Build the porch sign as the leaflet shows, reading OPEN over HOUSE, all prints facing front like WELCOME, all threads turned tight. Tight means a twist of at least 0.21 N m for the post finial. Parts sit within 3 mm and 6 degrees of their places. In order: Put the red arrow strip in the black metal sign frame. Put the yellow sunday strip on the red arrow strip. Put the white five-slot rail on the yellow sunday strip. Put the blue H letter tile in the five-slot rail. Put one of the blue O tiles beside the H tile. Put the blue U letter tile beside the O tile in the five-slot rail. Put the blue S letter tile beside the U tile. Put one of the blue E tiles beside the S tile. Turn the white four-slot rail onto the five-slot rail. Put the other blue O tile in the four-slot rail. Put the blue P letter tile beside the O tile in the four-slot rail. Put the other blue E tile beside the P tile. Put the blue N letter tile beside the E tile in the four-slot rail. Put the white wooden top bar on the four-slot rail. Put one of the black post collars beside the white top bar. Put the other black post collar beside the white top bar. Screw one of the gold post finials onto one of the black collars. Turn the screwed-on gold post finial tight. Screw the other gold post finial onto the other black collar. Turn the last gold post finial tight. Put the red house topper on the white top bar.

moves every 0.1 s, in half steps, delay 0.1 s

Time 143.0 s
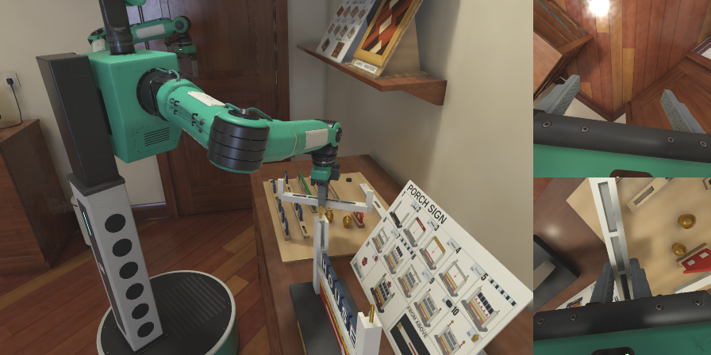C527 R530634474501600500540500591022e477558400 L401573672500600499433500574110e309533672

R490418430500540500500
R491428422500540500500
R489432421499540501500
R491438417499540501500e446510484
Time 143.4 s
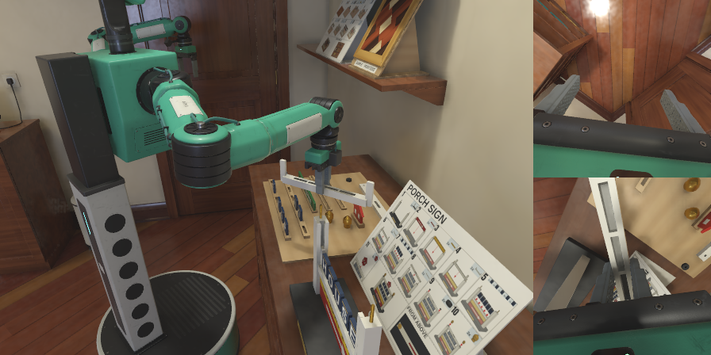C527 R528617459501600500565499576022e462560394 L401573672500600499433500574110e309532672

R489442413500540500500e442512486
R486450407500538500500
R485454403500538500500e437472487
R480462396499538501500
